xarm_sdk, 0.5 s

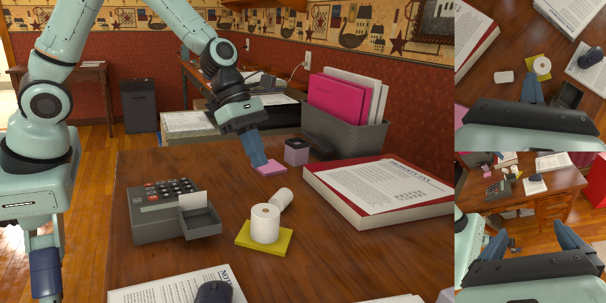R 361 -88 245, 1 82 -57, 100 -2 -1, 94. L 212 598 142, 49 25 -84, 45 -89 0, 0. Camera 760 379 411, -89 25 -39, 27 96 0
right.set_servo_cartesian([360.7, -88.1, 244.8, -178.6, -55.1, 87.8])
right.set_gripper_position(850)
left.set_servo_cartesian([211.8, 598.4, 141.5, -179.8, -33.3, 26.4])
left.set_gripper_position(0)

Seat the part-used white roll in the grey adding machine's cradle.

right.set_servo_cartesian([360.8, -88.4, 244.8, -178.5, -55.2, 87.7])
left.set_servo_cartesian([200.1, 623.6, 124.5, -179.8, -33.0, 30.8])
left.set_gripper_position(348)
